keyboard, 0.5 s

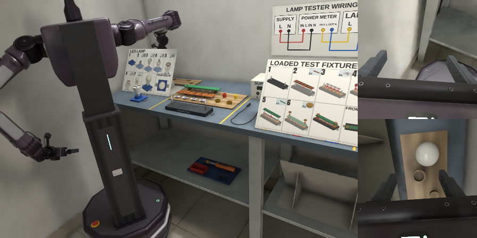R -185 445 1866, -20 97 15, 59 0 80, 78. L -714 696 1240, 21 47 86, 97 -1 -24, 110. Base. Camera 1347, -5 42 91, 99 12 0

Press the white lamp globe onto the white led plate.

R> d2 s2 L> d2 r1 s1 B 15 11 1.3
